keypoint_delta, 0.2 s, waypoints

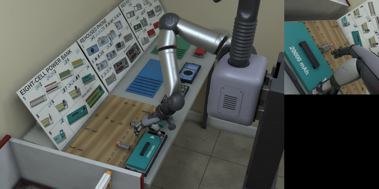R 13 999 1028, 0 100 -1, -99 0 16, 81, tips 12 -10 103, 20 88 104, 5 89 105, -8 34 55. Base. Camera 1065, -1 61 79, 100 1 0

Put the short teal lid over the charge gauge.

R528498562498500540501500460t500500500i500500500m500500500r500500500
